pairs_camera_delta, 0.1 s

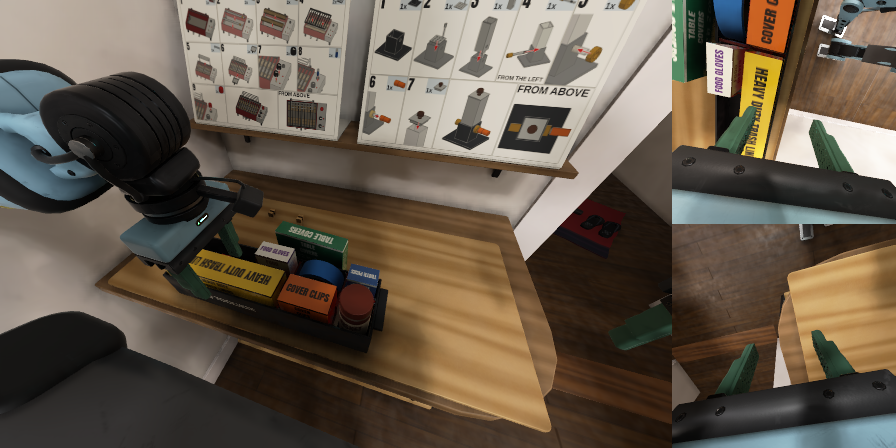R 378 142 256, -1 72 70, -96 -21 21, 66. L -176 67 335, 0 72 69, -29 66 -69, 66. Base. Camera 477, 0 -72 -70

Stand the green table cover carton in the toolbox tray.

R: position x=-1 y=-1 z=+1 rotation rx=-0.1 ry=+0.0 rz=-0.1 | L: position x=-1 y=-1 z=+2 rotation rx=-0.1 ry=+0.0 rz=+0.0 | base forward=-12 left=-14 turn_left=-0.1
